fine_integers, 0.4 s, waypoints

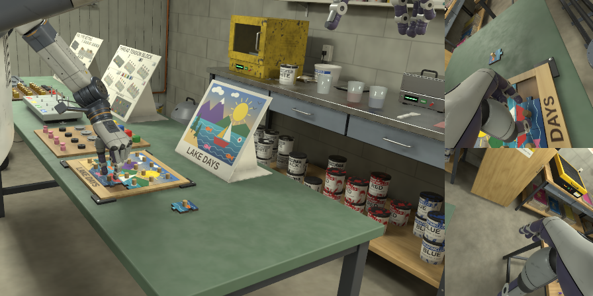R 608 -13 468, 0 0 -100, 100 0 0, 96, tips 15 -12 123, 21 106 124, 4 106 125, -13 107 122, -28 104 102. L 271 551 35, 0 -2 -100, -59 81 -2, 17, tips 15 -24 125, 15 -68 125, 7 -44 64, -10 -41 58, -22 -40 52. Camera 247 -568 478, 27 91 -31, 96 -26 7
60756,-1279,46827,-22207,-22212,14,9600,1496,-1202,12307,2111,10563,12425,396,10632,12533,-1254,10667,12163,-2811,10436,10223,27083,55141,3545,9716,-29744,343,1718,1457,-2369,12452,1508,-6760,12518,656,-4414,6447,-1028,-4121,5799,-2204,-4039,5244

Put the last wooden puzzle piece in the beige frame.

60719,-1344,46854,-22212,-22206,5,9600,1492,-1200,12307,2112,10562,12425,393,10631,12533,-1256,10665,12164,-2813,10435,10223,32059,50467,6312,9731,-29791,165,1720,1501,-2448,12446,1537,-7034,12570,655,-4338,7437,-1028,-3984,6527,-2165,-3893,5845
